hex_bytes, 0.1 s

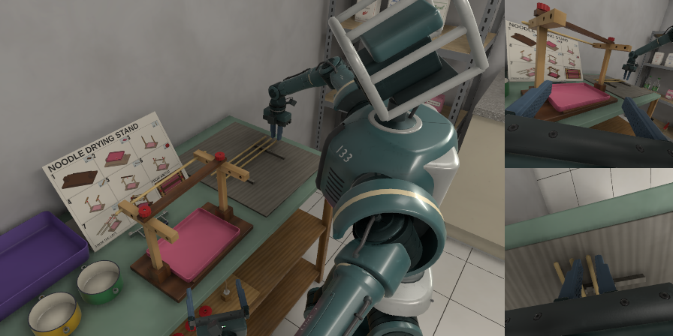R 93 882 1392, -1 100 0, 78 1 -62, 21. L -101 809 578, -23 -12 97, 97 3 23, 110. Base. Camera 932, -1 60 80, 100 1 0

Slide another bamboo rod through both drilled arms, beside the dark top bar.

7FF80183E800800800D03800800800800800800000800800800
